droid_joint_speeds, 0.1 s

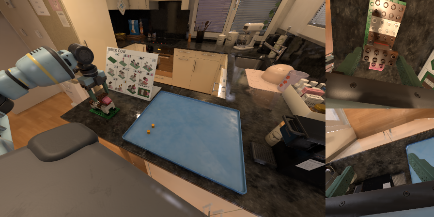R joints 4 118 45 135 128 -89 59, 289 -286 1168, 0 0 -100, 0 100 0, 110. L joints 95 86 -67 95 89 -98 -77, 401 568 1038, 1 1 -100, 100 8 1, 71. Torso joints 463. Base. Head 30 43. Camera 150 41 1386, 64 36 -68, 49 -87 0

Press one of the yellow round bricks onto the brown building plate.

[0.00, -0.01, 0.00, 0.00, 0.00, 0.00, 0.00, 0.00, 0.03, 0.00, 0.03, 0.00, 0.01, -0.06, 0.01, 0.29, 0.001, 0.000, 0.000, 0.00, 0.00, 0.00]
